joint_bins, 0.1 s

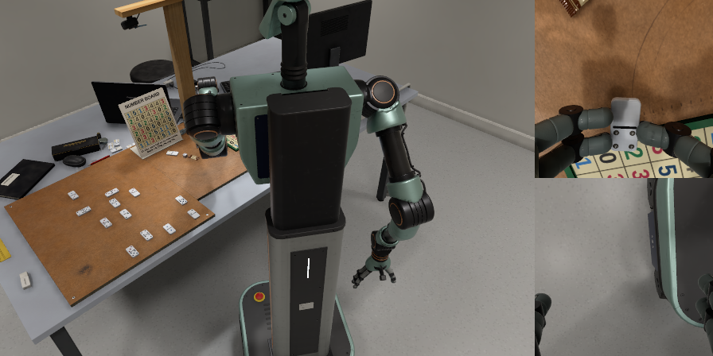R joints -46 10 78 14 -31 -89, 2 -309 447, 0 0 -100, 9 100 0, 126, tips 0 -75 146, 12 74 147, -12 74 147. L joints 37 -2 69 -1 -110 -164, 580 218 788, -7 -2 -100, 96 25 -8, 18, tips 0 18 130, 12 -16 130, -12 -16 130. Torso joints 656. Base. Camera -910 210 1793, 76 -10 -64, -16 -99 -3

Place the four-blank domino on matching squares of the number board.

128 128 128 128 128 128 255 128 128 128 128 128 128 128 128 128 128 128 129 128 128 128 6 128 128 128 128 128 128 128 128 128 128 140 109 134
